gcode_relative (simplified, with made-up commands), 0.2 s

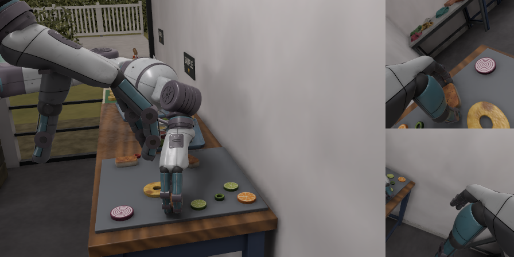R 582 -329 312, 1 0 -100, 100 0 1, 119, tips 21 -14 152, 30 130 154, 6 130 155. L 689 8 35, -1 1 -100, 9 100 0, 67, tips 22 -15 153, 33 -102 154, 9 -102 154. Camera 679 -805 496, 7 94 -33, 100 -9 -3

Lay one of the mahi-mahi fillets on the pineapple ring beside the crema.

T2 G91 G1 X0.0 Y0.0 Z0.0 A0.0 B0.0 C0.0 S62.9
T2 M100 (thumb) 0.4 -1.4 0.0
